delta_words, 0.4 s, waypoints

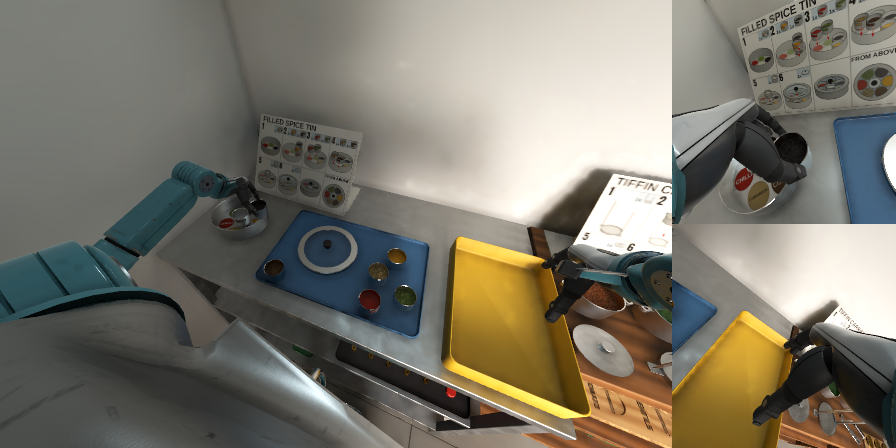R 394 376 197, 0 100 0, 54 0 84, 96, tips 15 -12 123, 21 106 124, 4 106 125. L -254 475 538, 34 94 4, 15 -1 -99, 35, tips 16 -11 125, 15 -79 125, 6 -45 63. Base. Head 33 46. Camera 600, 0 72 69, 100 0 0

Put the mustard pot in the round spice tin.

R right 0 L left 37 up 1 away 52 ccw 26 close 15t501485498i501513498m500500500 B500500500
